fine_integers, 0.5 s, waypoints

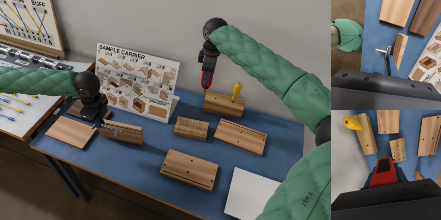R 920 -102 280, 1 0 -100, -99 -12 -1, 42. L 611 235 180, -1 0 -100, 100 3 -1, 11. Base. Camera 181 -216 931, 60 24 -76, 37 -93 0
91995,-10204,27960,-23423,20824,-33,4184,61114,23520,17988,-21884,-22503,114,1088,0,0,0

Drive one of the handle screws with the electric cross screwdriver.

86980,-7887,21491,-23528,20696,123,3185,70054,30692,20476,-21336,-22910,259,0,2,6,0
